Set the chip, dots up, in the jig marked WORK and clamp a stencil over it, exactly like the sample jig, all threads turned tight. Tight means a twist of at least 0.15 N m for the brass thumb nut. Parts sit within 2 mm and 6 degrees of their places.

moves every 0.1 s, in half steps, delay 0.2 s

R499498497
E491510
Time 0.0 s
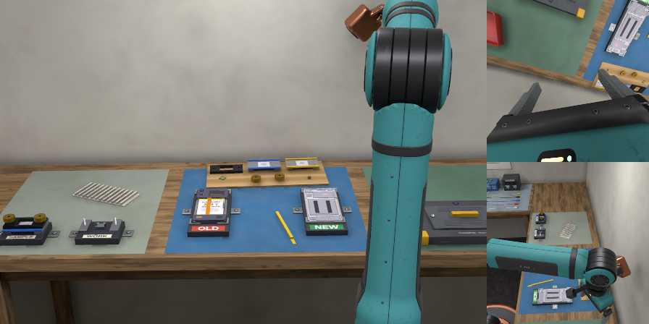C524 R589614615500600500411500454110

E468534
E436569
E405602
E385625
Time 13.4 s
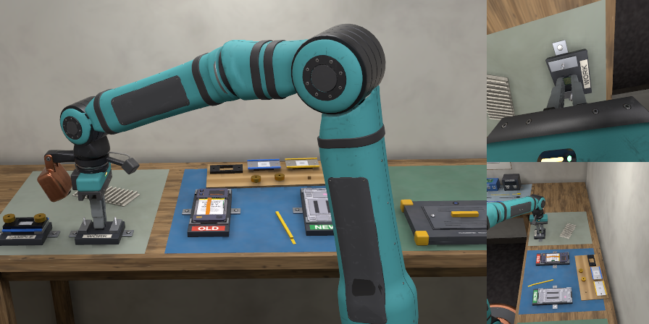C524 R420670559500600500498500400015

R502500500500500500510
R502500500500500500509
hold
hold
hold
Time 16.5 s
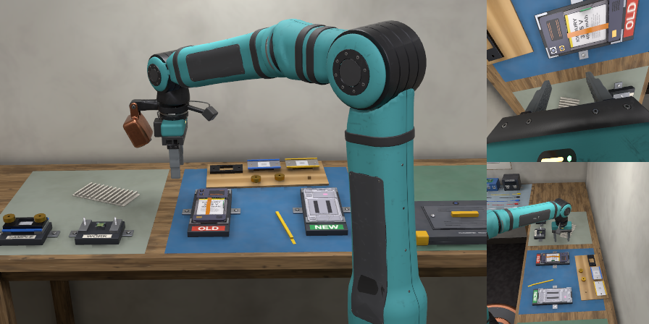C524 R464655598500600500499500400067

R638500618
R638508618500498498500
R637520619
R629538613
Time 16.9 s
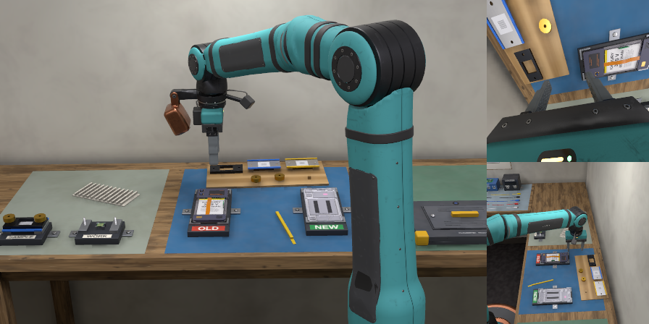C524 R484655616500600500500500400067

R617556601
R593560579
R565550555
R538532530
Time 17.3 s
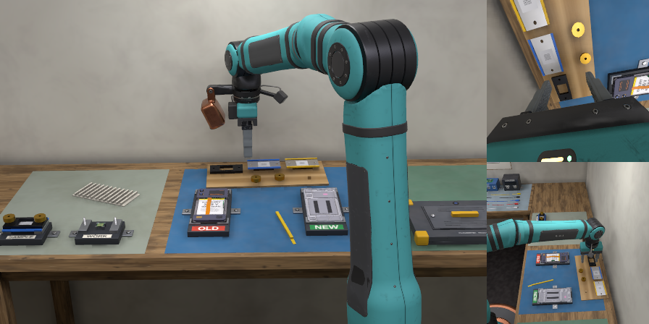C524 R503661632500600499501499400067

R518516514502498500500
hold
hold
hold
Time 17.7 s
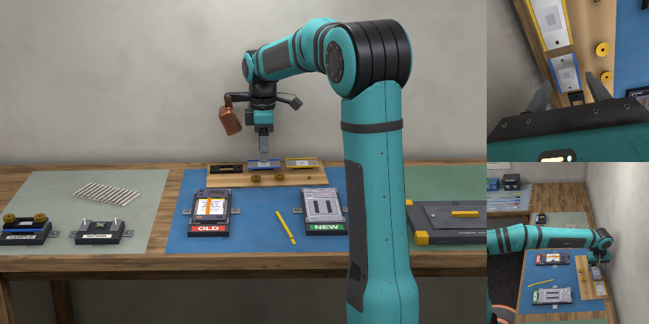C524 R509666638500600499501499400067

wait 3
R498498498
hold
hold
R498500498
R496504498
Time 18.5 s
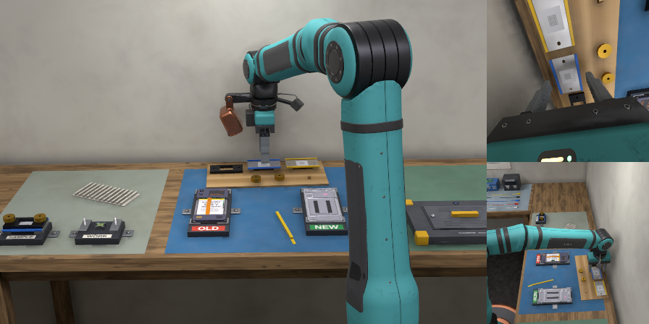C524 R509667638500600500502500400067

R496516498
R498526498
R500530498
R500526500
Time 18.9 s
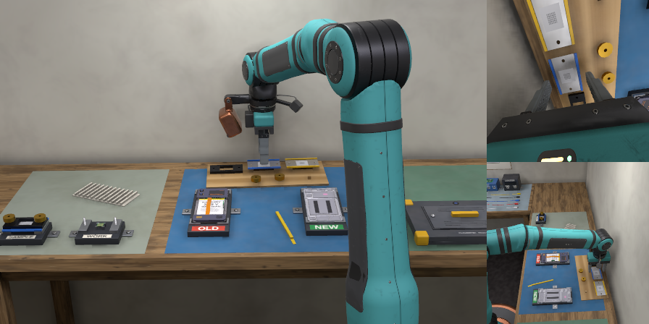C524 R509669638500600500502500400067

hold
hold
hold
hold
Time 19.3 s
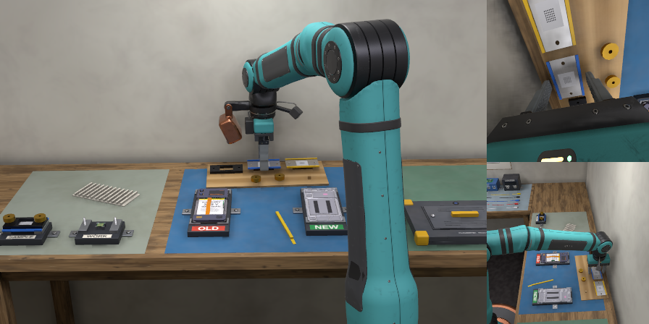C524 R509672638500600500502500400067

R500498498500500500483
hold
hold
hold
R500496498
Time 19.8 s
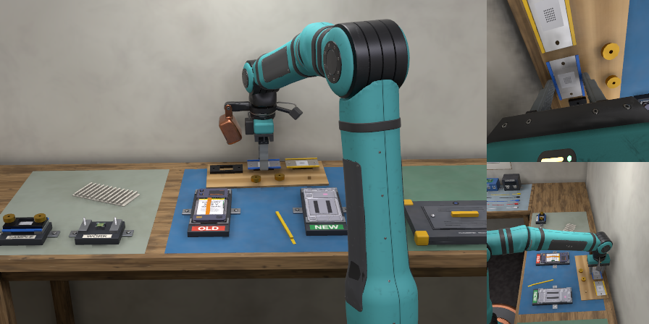C524 R509672638500600500502500400054

R500490498500500500495
R498476496
R490448488
R476422478
R451410453
R423414430
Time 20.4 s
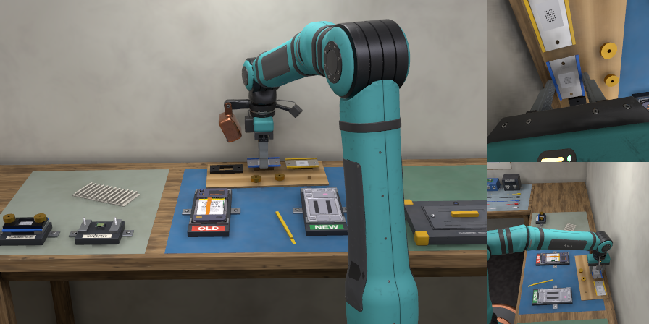C524 R508669638500600499502499400054

R396440406500502500500
R378464392
R370482384500502500500
R368494380
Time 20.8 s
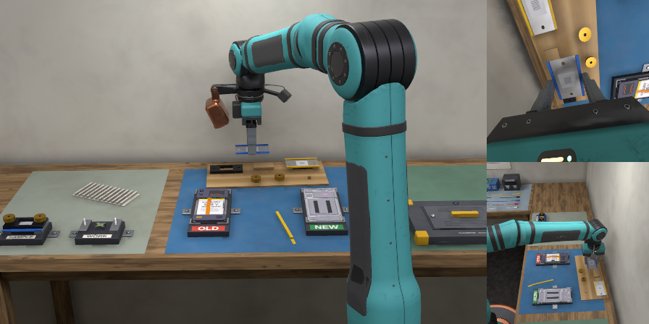C524 R497657628500600500502500400054

R365496378500502500500
R365498379
R365500377500504502500
R365500377
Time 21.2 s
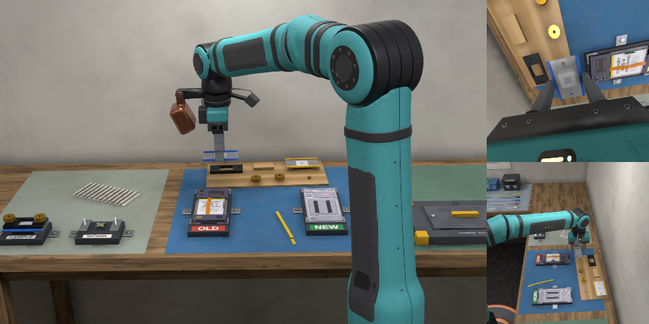C524 R480656613501600500501500400054

R366500378498504502500
R365498379
R365498379
R364500378498502502500
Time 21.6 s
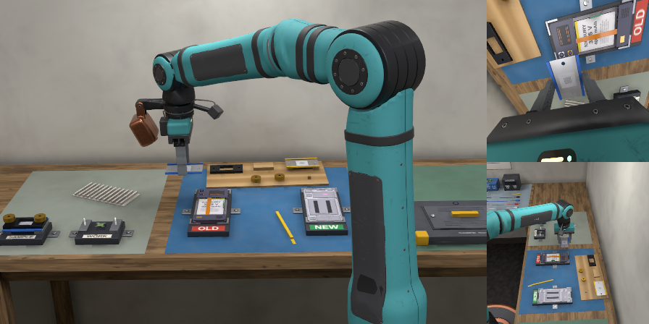C524 R457656592501600501499501400054

R364502378
R368508380500502502500
R380524390
R396538404
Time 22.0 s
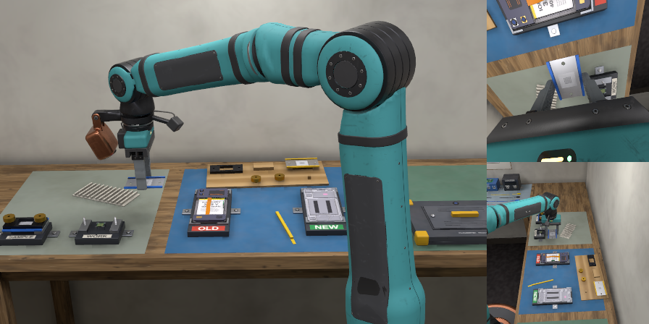C524 R439656577501600500498500400054

R424542430
R451536455
R477522477
hold
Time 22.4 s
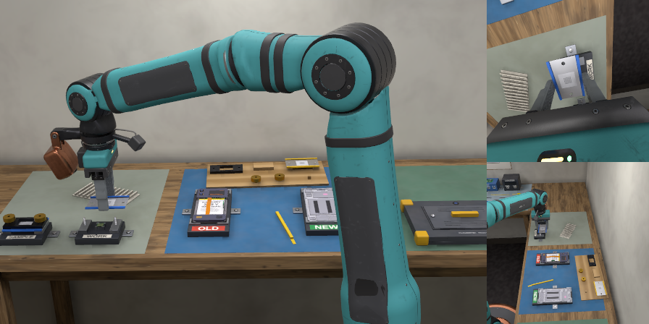C524 R421661561501600500498501400054

R498502496
hold
hold
hold
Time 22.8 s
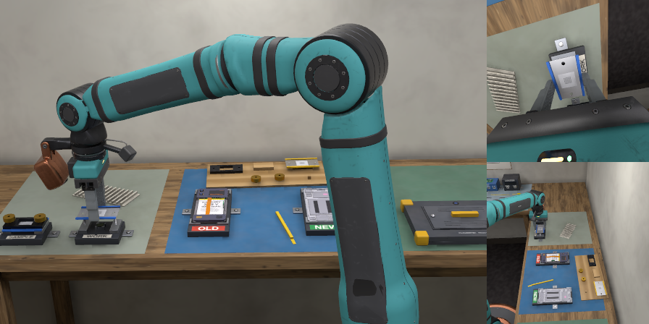C524 R419663559500600500498500400054

hold
hold
R504496500
R506496502
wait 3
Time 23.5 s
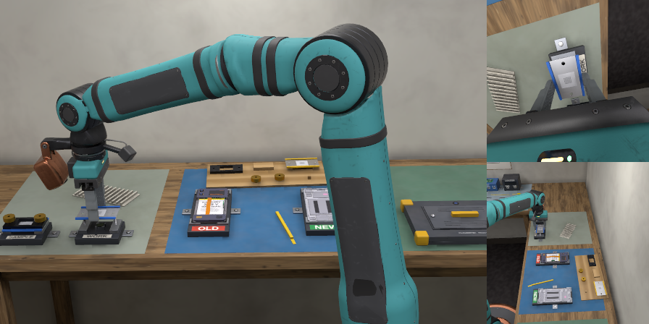C524 R419663559500600500498500400054

hold
R502500498
R504502498
R504506498
R504508498
R504510498
